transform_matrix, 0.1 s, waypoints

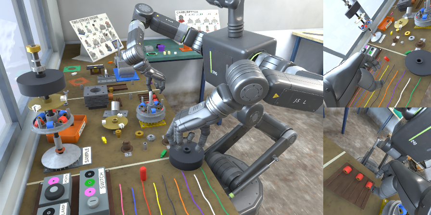R 356 -154 64, 0 0 -100, -100 10 0, 14, tips 15 26 124, 15 68 125, 7 43 74, -10 40 66, -21 39 60. L 506 368 176, 0 0 -100, -77 64 0, 34, tips 15 -22 125, 24 -71 126, 6 -71 125, -10 -41 66, -21 -39 60. Base. Camera 779 758 555, -39 -78 -50, -90 44 1
right matrix: -0.096 -0.995 -0.001 0.356 -0.995 0.096 0.002 -0.154 -0.002 0.001 -1.000 0.064; gripper: 0.014; thumb: 0.015 0.026 0.124; index: 0.015 0.068 0.125; middle: 0.007 0.043 0.074; ring: -0.010 0.040 0.066; little: -0.021 0.039 0.060
left matrix: -0.641 -0.767 0.003 0.506 -0.767 0.641 0.001 0.368 -0.002 -0.002 -1.000 0.176; gripper: 0.034; thumb: 0.015 -0.022 0.125; index: 0.024 -0.071 0.126; middle: 0.006 -0.071 0.125; ring: -0.010 -0.041 0.066; little: -0.021 -0.039 0.060
base: 0.000 0.000 0.000

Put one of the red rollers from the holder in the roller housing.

right matrix: -0.095 -0.995 0.000 0.358 -0.995 0.095 0.003 -0.155 -0.003 0.000 -1.000 0.056; index: 0.015 0.067 0.125; middle: 0.007 0.042 0.073
left matrix: -0.635 -0.772 0.003 0.506 -0.772 0.635 0.001 0.369 -0.003 -0.001 -1.000 0.175; index: 0.024 -0.070 0.126; middle: 0.006 -0.070 0.125
base: 0.001 0.000 0.000
